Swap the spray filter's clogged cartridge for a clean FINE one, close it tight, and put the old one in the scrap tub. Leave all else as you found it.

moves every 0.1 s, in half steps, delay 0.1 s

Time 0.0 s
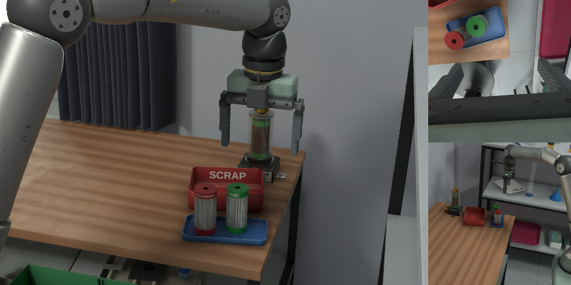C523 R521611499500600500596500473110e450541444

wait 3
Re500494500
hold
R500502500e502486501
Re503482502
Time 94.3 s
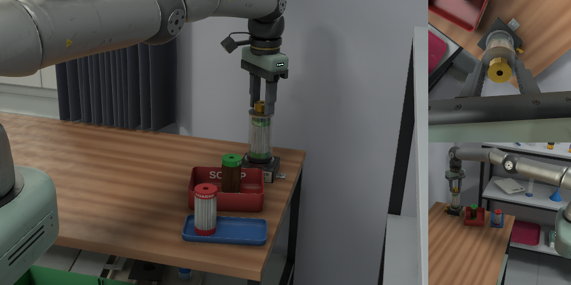C523 R527621575500600500448500586045e477553501

R500500500500500500460
R500500500500500500467
hold
R500500500500508500500
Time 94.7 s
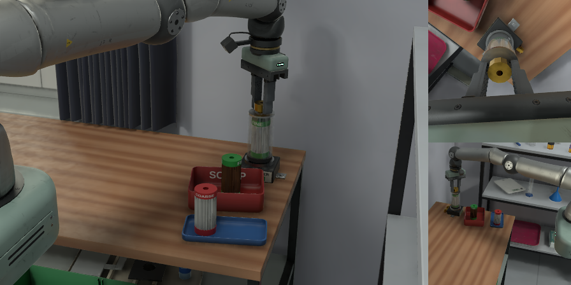C523 R527621575500600500448500586032e477553501

R500500500500546500500
R500500500501588498500
R500500500501606498500
R500500500500610500500
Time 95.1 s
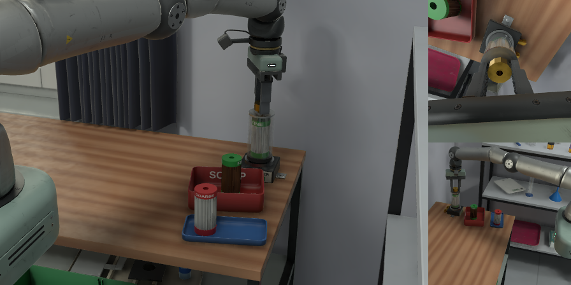C523 R527621575500600500490500600032e477551501

R500500500500612500500
R500500500500610500500
R500500500500610500500
R500500500500610500500
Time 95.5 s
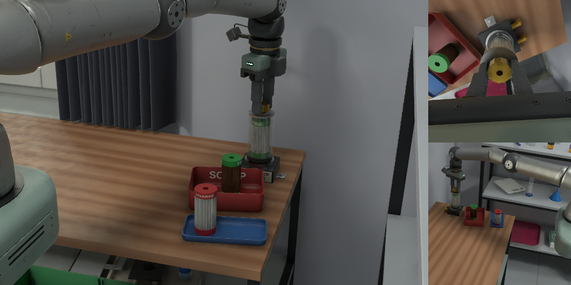C523 R527621575500600500559500581032e476551501

R500500500500610500500
R500500500500610500500
R500500500500612500500
R500500500500610500500
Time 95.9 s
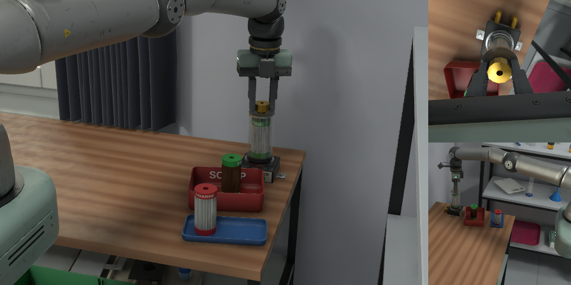C523 R527622575500600500600500500032e476551502

R500500500500610500500
R500500500500610500500
R500500500500612500500
R500500500500610500500
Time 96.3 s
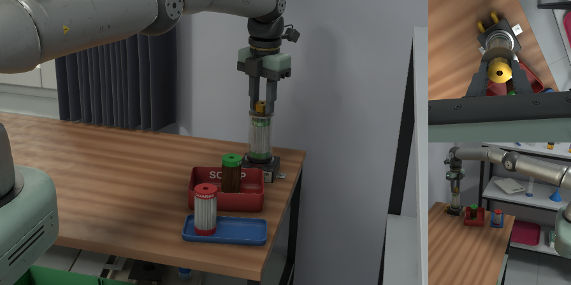C523 R527622575500600500567500426032e476550502

R500500500500610500500
R500500500500610500500
R500500500500612500500
R500500500500610500500
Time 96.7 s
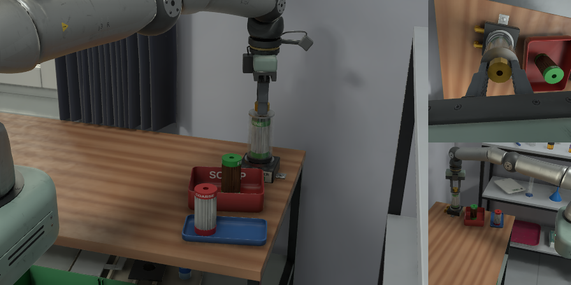C523 R527622575500600500500500400032e475550502

R500500500500610500500
R500500500500610500500
R500500500500610500500
R500500500500610500500
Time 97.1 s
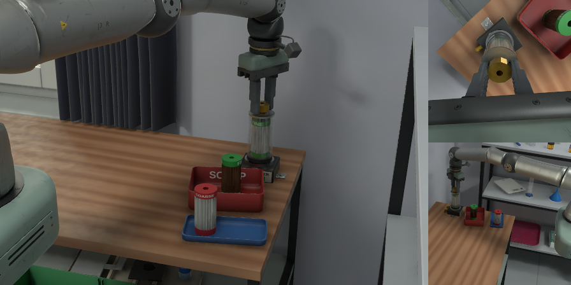C523 R527622575500600500426500433032e475551503

R500500500500612500500
R500500500500604500500
R500500500500564500500
hold
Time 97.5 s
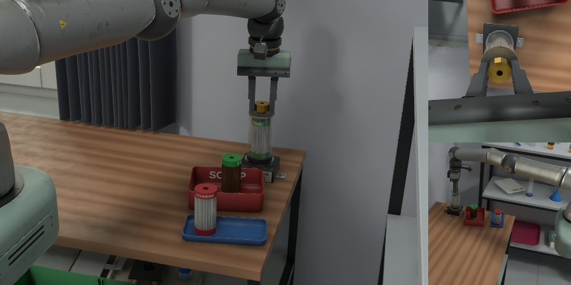C523 R527622575500600500401500514032e475552503

hold
hold
R500500500500500500512
hold
hold
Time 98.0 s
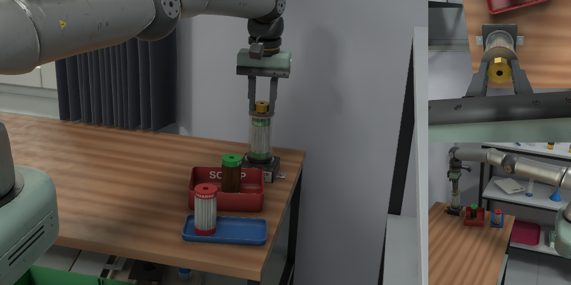C523 R527622575500600500402500518044e475552503

hold
R500500500500476500500
R500500500500434500500
R500500500500406500500
